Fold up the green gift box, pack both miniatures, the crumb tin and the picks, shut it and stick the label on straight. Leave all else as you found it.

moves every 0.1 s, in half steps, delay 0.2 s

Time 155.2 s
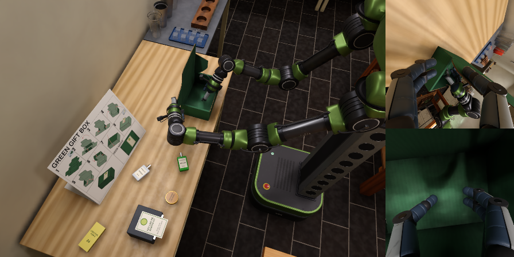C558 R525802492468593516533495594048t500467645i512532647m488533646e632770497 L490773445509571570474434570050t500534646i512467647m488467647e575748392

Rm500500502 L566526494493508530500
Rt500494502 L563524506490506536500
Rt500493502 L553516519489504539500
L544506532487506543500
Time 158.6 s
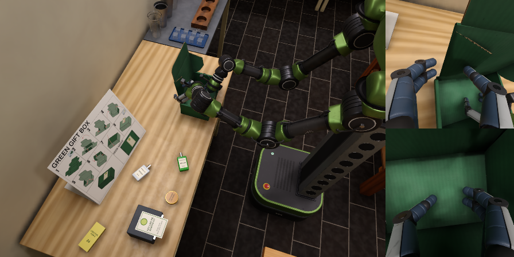C558 R525802493468593517533495594049t500466646i512532647m488532647e632770497 L493768468445569547547478586051t500535646i512467647m488467647e592764406

Rt500490501m500509502 L532500442504488475500
L530500439501486476500
L525498439497486476500
L524498438495486475500
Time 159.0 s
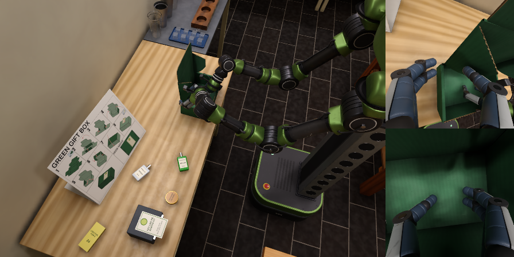C558 R525802493468593517533495594049t500466646i512532647m488532646e632770497 L499767459452574548540469586050t500534645i512467647m488467647e595767401

Rm500509502 L518500448495488479500
Rm500510502 L510500467
Rt500489501
L502500496499498497500
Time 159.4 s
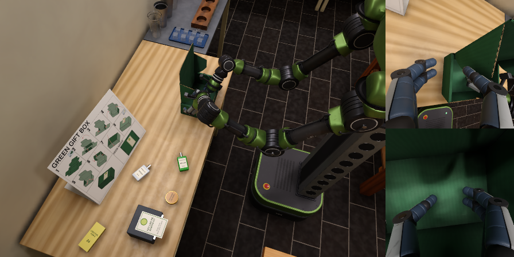C558 R525802493468593517533495594049t500466646i512532647m488532646e632770497 L504767449459580543529466590050t500534645i512467647m488467647e596769398

hold
hold
L499502502
Rm500511502
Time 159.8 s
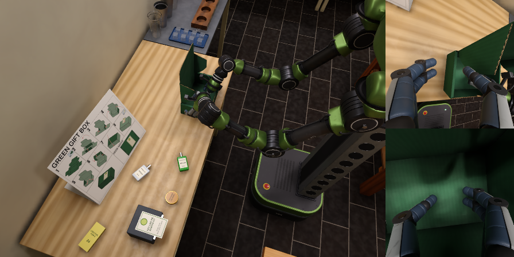C558 R525802493468593517533495594049t500466645i512532647m488532646e632770497 L504767447460581542526466590050t500534645i512467647m488467647e597769398

hold
Rt500488501m500511503 L496502503
L496504503
hold
Rm500512503
hold
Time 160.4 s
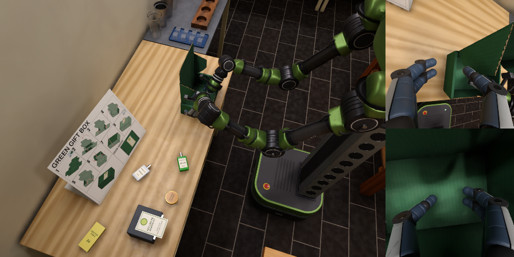C558 R525802493468593517533494594049t500466645i512532647m488532646e632770497 L504767447460581542526466590050t500534645i512467647m488467647e596769398

hold
Rm500513503 L503482490t500492500i500508500m500509500
L506460480t500488500i500512500m500512500
L504436484499496497500t500498500i500502500m500502500
Rt500489502 L501422498497490492500t500490497i500508498m500508498
Rm500513503 L497408528497480485500t500498500i500501500m500501500
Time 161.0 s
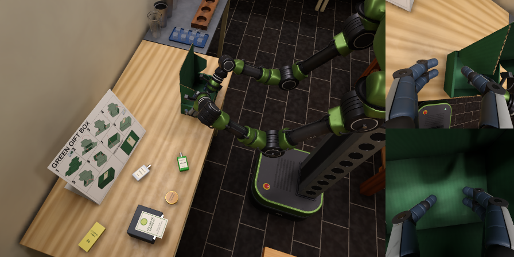C558 R525802493468593517533494594049t500466645i512532647m488532646e632770497 L504765446460581542526466590039t500528645i512472647m488473647e596768397

Rm500513502 L493396553495470479500t500489497i500509498m500509498
Rm500513502 L493394569496464478500t500500502i500501501m500501501
L496398577498460478500t500496499i500504499m500504499
L500410577501458480500t500489497i500509498m500509498
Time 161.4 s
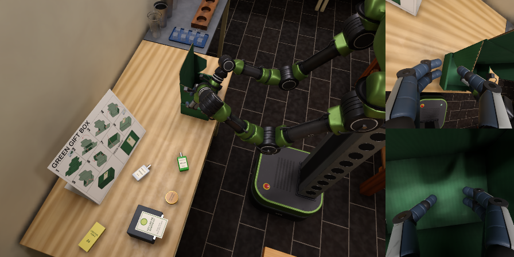C558 R525802492468593517533494594049t500466646i512532647m488533647e632770497 L504751448462585537516466593027t500522644i512477646m488478646e590763400

Rm500514502 L503420576503458481500t500502501i500500501m500499501
L503432576507456483500m500497501
L501440575508456484500
Rt500488501 L500452572508456484500
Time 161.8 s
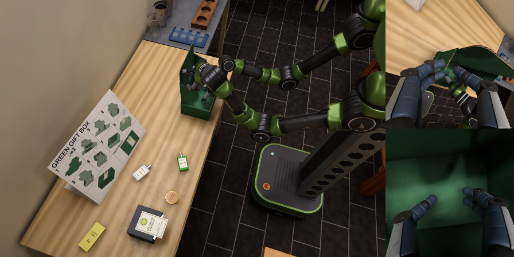C558 R525802493468593517533495594049t500466646i512532647m488533647e632770497 L504736460465589529490466594013t500514643i512484645m488484645e583754410

L497460571510456485500t500501500i500499500
L492470571509456487500
L486476570510456489500
Rm500515502 L477480569510456489500
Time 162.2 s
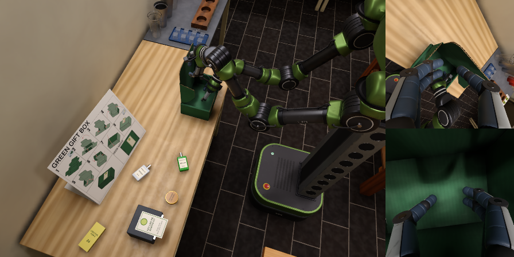C558 R525802493468593517533495594049t500466646i512532647m488532647e632770497 L504727471467591524465464587026t500522646i512479647m488479646e581747420

L471488564507456490500
L472510549503466495500
L482534531496476500500
L490556515492486503500
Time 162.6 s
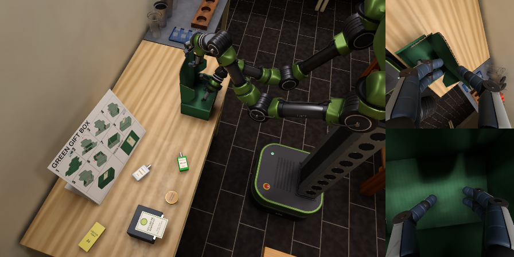C558 R525802493468593517533495594050t500466646i512532647m488532647e632770497 L502724482468592521442463573026t500522645i512479647m488479646e581741429

L497564505488490505500
Rm500516502 L499550502
L499530502
hold
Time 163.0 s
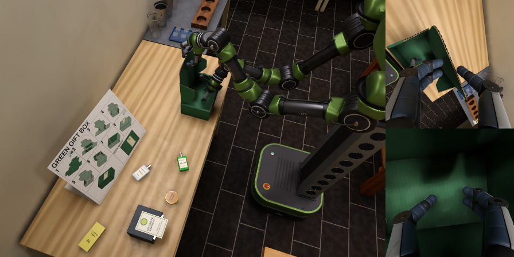C558 R525802493468593517533495594050t500466646i512532647m488532647e632770497 L499730486466593515435465567026t500522645i512479647m488479646e584743432

hold
hold
Rt500489500
Rm500517501 Lt500495500i500505500m500505500
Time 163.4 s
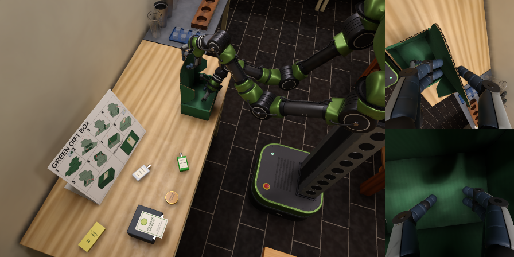C558 R525802493468593517533495594050t500466646i512532647m488532647e632770497 L499734486465593512434466567026t500522645i512479647m488479646e585745432

hold
Rm500517502 Lt500495500i500505500
Lt500495500i500505500m500505500
Rt500490502 Lt500495500i500505500m500505500
Lt500495500i500505500m500505500
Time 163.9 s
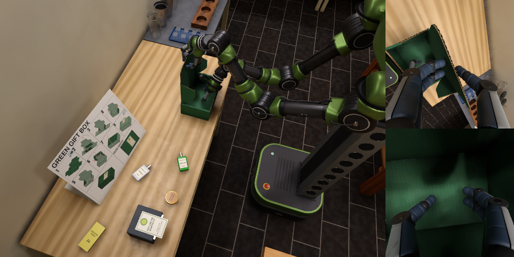C558 R525802492468593517533494594051t500465645i512532647m488533646e632770497 L499734486465593512434466567017t500517645i512484647m488484646e585745432

Rt500491502 Lt500497500i500506500m500505500
Lt500501500i500501500m500505500
Lt500501499i500500499m500505500
Rm500516503 Lm500505500
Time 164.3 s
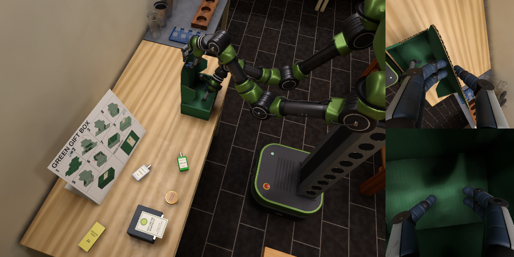C558 R525802492468593516533495594051t500465645i512532647m488534646e632770497 L499734486465593512434466567009t500514646i512487648m488489647e585745432

Lt500497499i500503499m500501500
Rt500491502 Lt500490496i500509497m500505497
Lt500483493i500515495m500510495
Lt500479490i500519492m500513493
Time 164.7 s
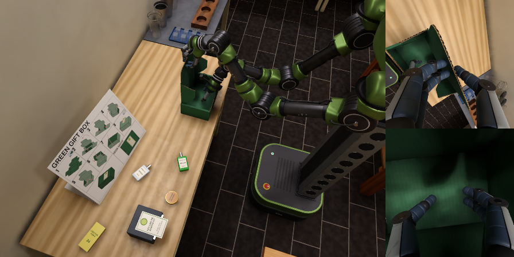C558 R525802492468593517533495594051t500465645i512532647m488533646e632770497 L499734486465593512434466567008t500515645i512487647m488493647e585745432

Lt500481491
Li500520491
Rt500492501
Rm500515502
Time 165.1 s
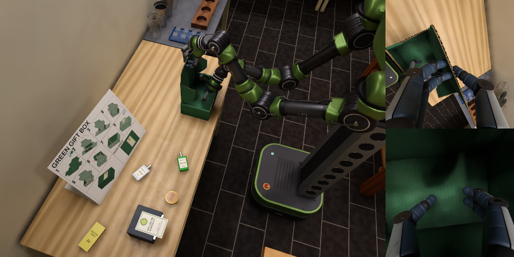C558 R525802492468593517533495594050t500465646i512532647m488533647e632770497 L499734486465593512434467567002t500511644i512487647m488498644e585745432

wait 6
L485512503507504504500
L469522507515508506500
L456534511519510510500
Rt500493500 L445544514519508515500
L441552519518508518500
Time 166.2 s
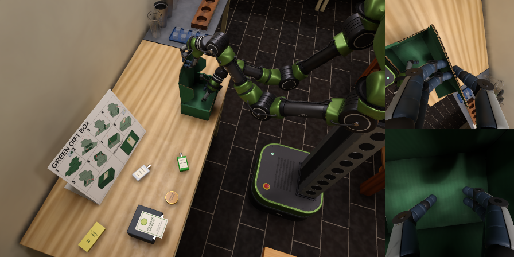C558 R525802492468593517533495594050t500465646i512532647m488533647e632770497 L497734487463592517435462566001t500512645i512487646m488499643e585745431

L440558520518508521500
L448562518519508524500i500517493m500505497
Rm500514502 L461564514520510526500
Rt500493501 L477564509522510532500
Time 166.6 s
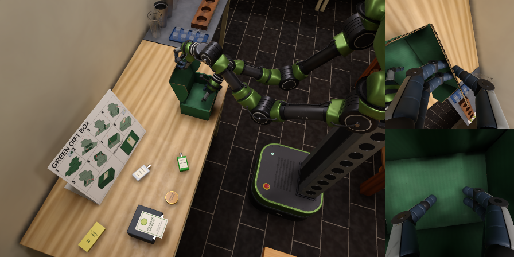C558 R525802492468593517533494594051t500465645i512532647m488534647e632770497 L488739489455585527442449564000t500512644i512489645m488501642e585748428

L491566504524512535500
L500566500524516535500
L503564499524520535500
Rt500493502 L503562499523522534500
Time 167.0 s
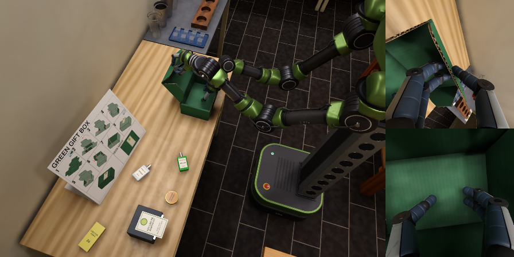C558 R525802492468593517533494594051t500466645i512532647m488534646e631770497 L484748491443572540456433559000t500511644i512489645m488500643e590756423

Rm500513502 L501562498522524532500
L501560498522526532500t500483492m500508496
L500554496520526531500
L499538497517518524500
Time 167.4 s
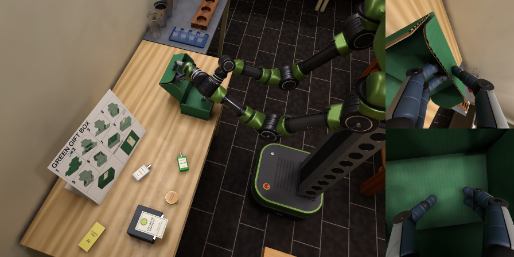C558 R525802492468593517533494594050t500466645i512532647m488534647e632770497 L484756490437555555477419554000t500510644i512489645m488499643e597765416

Rm500512502 Lt500484493i500516494m500510494
L498510499
hold
Rt500493501
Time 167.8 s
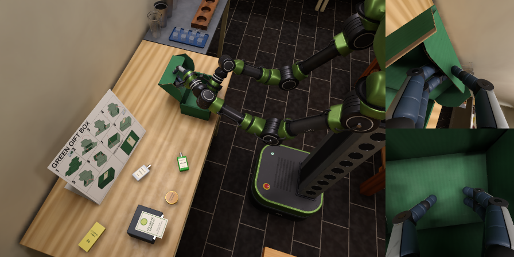C558 R525802492468593517533495594050t500466646i512532647m488534646e632770497 L484761490436542565492413548000t500510644i512490645m488498644e599768413

hold
Rm500512502
hold
hold
R499502502500500500500t500494501m500511503 Li500514494m500511493
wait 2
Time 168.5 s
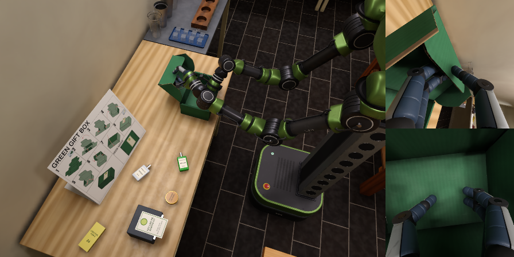C558 R525802492468593517533495594050t500465646i512532647m488534646e632770497 L484761490436541565492413548000t500510644i512491646m488498644e599768412

hold
R504504502t500504500m500507501
Rt500505499m500505500
R502498501500500500500t500505499m500504500
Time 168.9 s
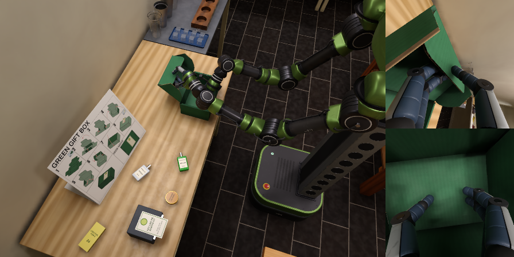C558 R524802492468593517533494594058t500460647i512532647m488538649e631770497 L484761490436541565492413548000t500510644i512491646m488499644e599768412

Rt500503499m500502499
Rm500501499
Rm500499499
R503500499m500497499
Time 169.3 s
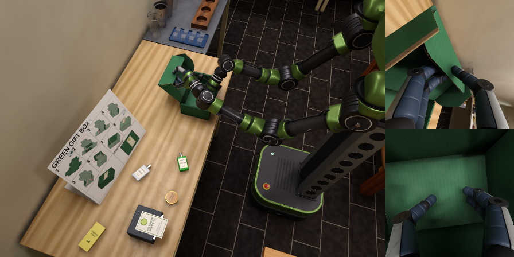C558 R524801492468593517533494594054t500465646i512532647m488540648e631770497 L484761490436541565492413548000t500510644i512491646m488499644e599768412

Rt500494500i500507500m500504499 L505500498498500499500t500489495i500510496m500509495
Rt500488500i500513500m500510499 L515482497495494493500t500497499i500503499m500503499
Rm500512499 L525462495491488486500t500501500i500499500m500499500
Rt500490500m500506500 L533444493490482484500t500502500i500498500m500498500
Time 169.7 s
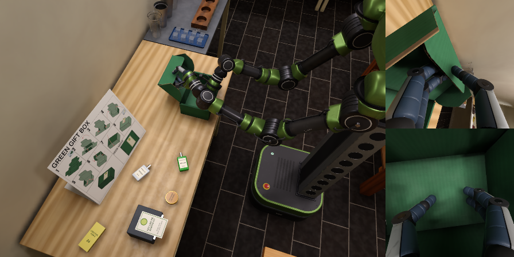C558 R524801492468593517533494594057t500463645i512535647m488540647e631770497 L484761490436542565492413548000t500511644i512491646m488498644e599768412

Rt500493500m500499500 L536436492490480484500t500503500i500497500m500496500
Rt500495500 L539432491490482484500t500504500i500496500m500494500
Rt500496500 L540434489492484485500t500515500i500487500m500481501
R503500499501500498500t500499500 L541438486491488486500t500526500i500479500m500478502
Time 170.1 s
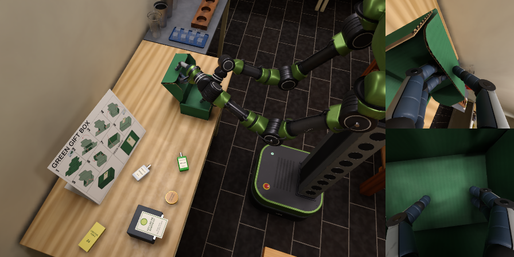C558 R524801492468593517533494594077t500452645i512545647m488547647e632770497 L489753489435550556480417551005t500514644i512488646m488496644e602769413

R506492501500500500500t500502500 L544440485493492487500t500530501i500475501m500473503
R512468499t500503500 L548442482495496488500i500476500m500472501
R518440500 L550442483496498491500t500510500
R525416504 L550444481497498492500t500503500
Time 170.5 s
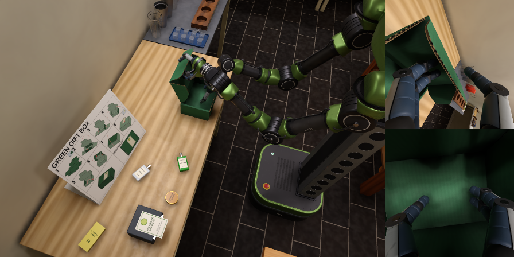C558 R525801492469593517533494594077t500451645i512545647m488546647e632770497 L495744487436558550471421554055t500541645i512466647m488471647e603769415

R531402505 L547448484497500494500m500495500
R535396507 L535464489498500495500i500499500
R533400506
R524428506
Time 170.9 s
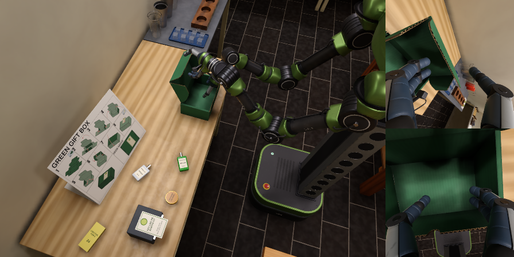C558 R528788493468593517533495594075t500453645i512545647m488546647e631770497 L503735484438561549467423555075t500547645i512455646m488455646e603769416

hold
hold
hold
R503498499502500501500
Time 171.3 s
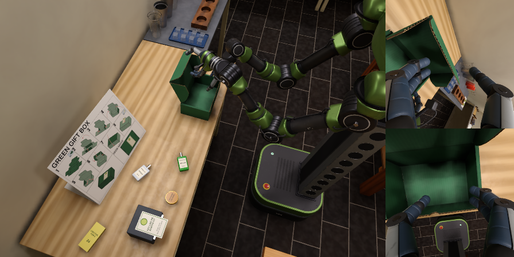C558 R532777494468593517533495594075t500453645i512545647m488546647e630769498 L504734484438562548466424555075t500547645i512455646m488455647e602769416

hold
hold
hold
hold
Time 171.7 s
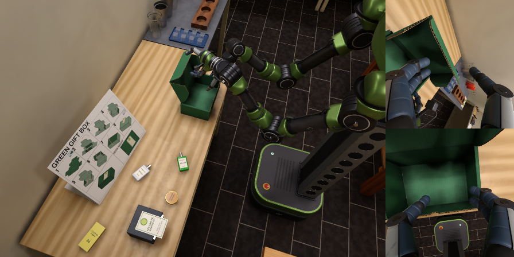C558 R532777494468593517533494594075t500453645i512545647m488546647e629769497 L504734484439562548466424555075t500547645i512455646m488455647e602769416

L503498499
R503498499 L505496498
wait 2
L504498500
hold
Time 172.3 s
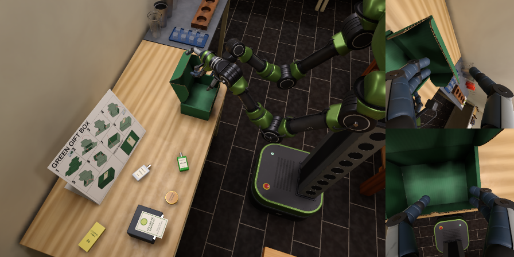C558 R532777494468593517533494594075t500453645i512545647m488546647e630769497 L504733483438562548466424555075t500547645i512455646m488455647e602769416

hold
R512496502498500499500 L516518461497494494500
R525492504 L530536421496488487500
R533490506498498499500 L541552388494484481500
R536488505498498499500 L544556377493480478500
R535488507497498496500 L543558376491478477500
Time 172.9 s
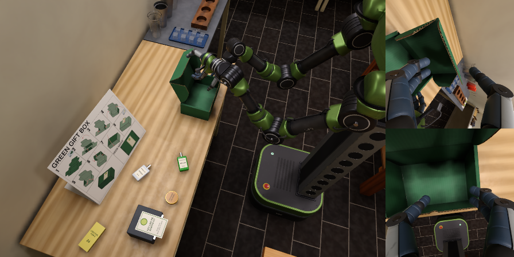C558 R533777494468593517533494594075t500453645i512545647m488546647e630769498 L506736479439564546463425555075t500547645i512455646m488455647e604771414

R535488507 L543560376490476477500
R533492506 L541562375489476478500
R533494506499500497500 L541560375489474478500
R535498507 L541560375489474478500
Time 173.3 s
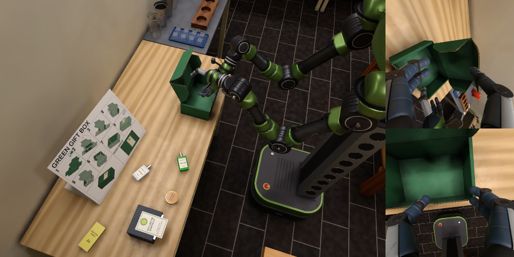C558 R539775495469594515532495595075t500453645i512545647m488546647e632771498 L513745459443573537448433552075t500547645i512455646m488455647e612777406

R535502507 L539558374489472478500
R535504507 L539558374487472477500
R535506507501498498500 L539558374487470477500
R535506507 L539558374487470477500
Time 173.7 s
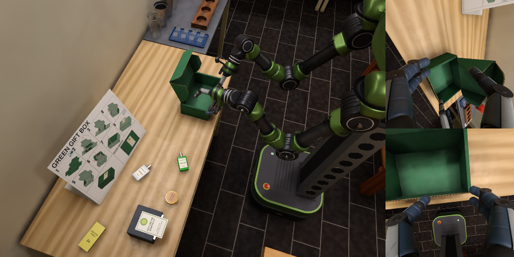C558 R544775496470594515532495595075t500453645i512545647m488546647e635773499 L519756438447581525433443548075t500547645i512455646m488455647e620781399

R535508507 L537558373489470478500
R532510508 L537558373489468478500
R529518509502500501500 L537558373489468478500
R526522511 L537558373489468478500
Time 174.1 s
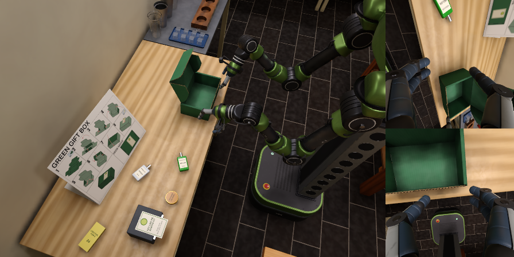C558 R549776497470594515531495595075t500453645i512545647m488546647e639775499 L525765417455589511420454539075t500547645i512455646m488455647e626783394

R524524510504502502500 L536556372489468478500
R521524511 L536556372489466478500
R521524511504502502500 L536556372489466478500
R522526514 L537558373490466477500
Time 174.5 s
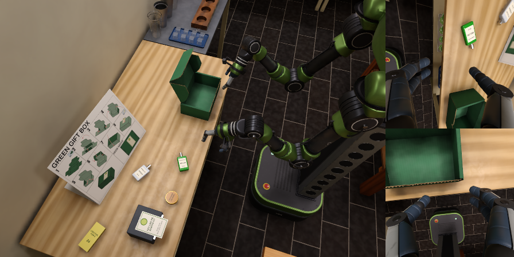C558 R553779499470594516531494595075t500453645i512545647m488546647e644777499 L531775396465594499409466526075t500547645i512455646m488455647e632785390

R521524516 L537558373490466477500
R519524519 L537556373490466477500
R517522520499502502500 L537556373491466477500
R516522522 L540556372491466477500
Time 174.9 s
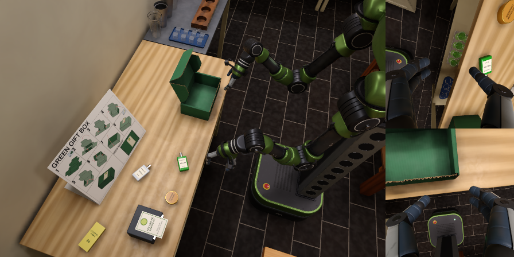C558 R556783501470594518532493594075t500453645i512545647m488546647e649780499 L537785375478597489403479510075t500547645i512455646m488455647e635785388

R516522522498502504500 L540556372493466478500
R515522524 L543556371493468478500
R516522522 L543552380494470481500
L532536413496478487500
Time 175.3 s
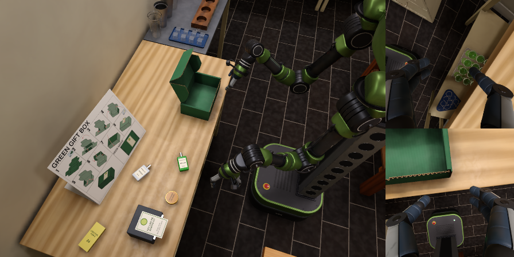C558 R558787504469593517533493594075t500453645i512545647m488546647e653781500 L543794354494598482401492491075t500547645i512455646m488455647e636785386

R507508508 L519518451
hold
hold
hold
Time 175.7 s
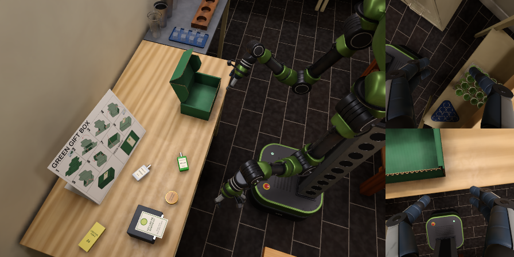C558 R560790506468593517533494594075t500453645i512545647m488546647e656782500 L549801339505598480402500478075t500547645i512455646m488455647e635785383

hold
R504494502 L504494502
R502480501e500484500 L504482502e500484500
R502462501e497466501 L502462501e500466500
R502444501e497450501 L502444501e498450499
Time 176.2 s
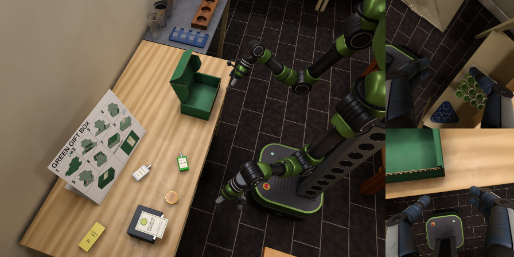C558 R560790507468593517533494594075t500453645i512545647m488546647e656782500 L549801338505598480403500478075t500547645i512455646m488455647e635785383

R502436501e495444502 L502434501e496444500
R502436501e496442500 L502434501e496444500
R502442501e500444500 L502442501e498444499
R502458501e505448498 L502458501e504448502
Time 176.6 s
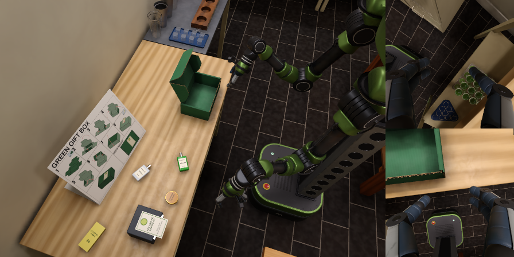C558 R560782507468593517533494594075t500453645i512545647m488546647e656776501 L549794338505598480403500478075t500547645i512455646m488455647e634779383

hold
hold
hold
hold
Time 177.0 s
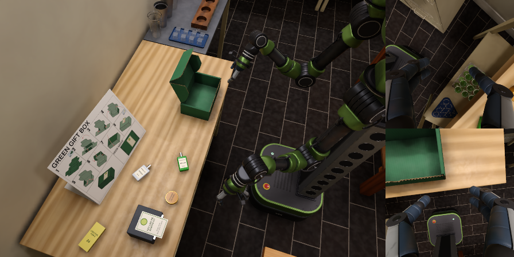C558 R560775507468593517533494594075t500453645i512545647m488546647e656767501 L549786338505598480403500478075t500547645i512455646m488455647e635770383

L502496501
B504498500
B512494500
B523490499
B533485499
